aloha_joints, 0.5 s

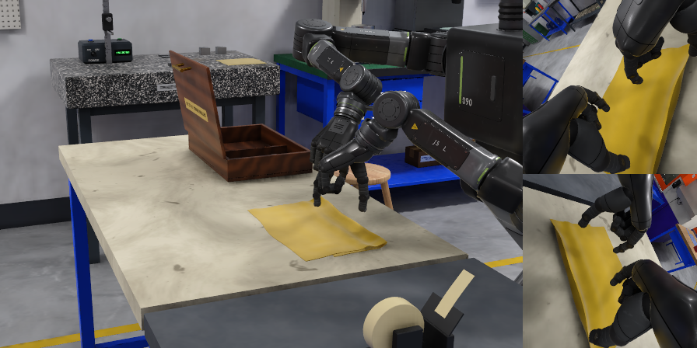R joints 99 30 -104 121 52 -63 61, 424 -18 75, 9 -11 -99, 77 63 0, 51, tips 15 1 125, 15 92 126, 6 44 75, -10 40 66, -21 39 60. L joints 53 36 -45 113 55 -81 16, 471 103 74, 0 0 -100, -76 65 0, 51, tips 15 -2 125, 15 -92 126, 6 -44 74, -10 -41 66, -22 -39 59. Torso joints 287. Base. Camera 1103 1321 535, -34 -90 -28, -93 36 0
[0.920, 0.633, -0.791, 1.974, 0.959, -1.421, 0.276, 0.53, 0.015, -0.002, 0.125, 0.015, -0.092, 0.126, 0.006, -0.044, 0.074, -0.010, -0.041, 0.066, -0.022, -0.039, 0.059, 1.734, 0.525, -1.819, 2.109, 0.915, -1.097, 1.069, 0.54, 0.015, 0.001, 0.125, 0.015, 0.092, 0.126, 0.006, 0.044, 0.075, -0.010, 0.040, 0.066, -0.021, 0.039, 0.060, 0.287, 0.000, 0.000, 0.000]

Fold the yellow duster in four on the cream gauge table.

[0.995, 0.535, -0.828, 1.730, 1.185, -1.352, -0.185, 0.52, 0.015, -0.001, 0.125, 0.015, -0.092, 0.126, 0.006, -0.044, 0.074, -0.010, -0.041, 0.065, -0.022, -0.039, 0.059, 1.736, 0.470, -1.849, 2.033, 0.975, -0.892, 0.699, 0.53, 0.016, 0.001, 0.125, 0.015, 0.092, 0.126, 0.006, 0.044, 0.075, -0.010, 0.040, 0.066, -0.021, 0.039, 0.060, 0.287, 0.000, 0.000, 0.000]
